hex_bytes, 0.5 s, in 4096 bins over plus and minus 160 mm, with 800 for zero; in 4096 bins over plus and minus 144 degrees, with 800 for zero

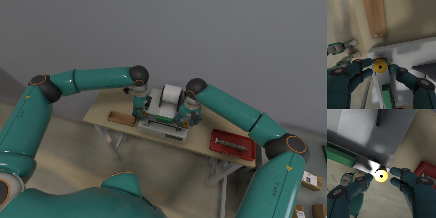R 127 668 366, 0 100 0, 98 0 21, 34, tips 0 -26 145, 12 25 146, -12 25 147. L -65 668 420, 2 100 1, 47 -2 88, 34, tips 0 26 146, 12 -25 147, -12 -25 147. Base. Camera 1586, 3 84 55, 100 -4 0

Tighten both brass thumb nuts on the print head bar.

7F580D7C880280146FBB48008008008008008008008008008157F37C68027FF46FBB3800800800800800800800800800800800800
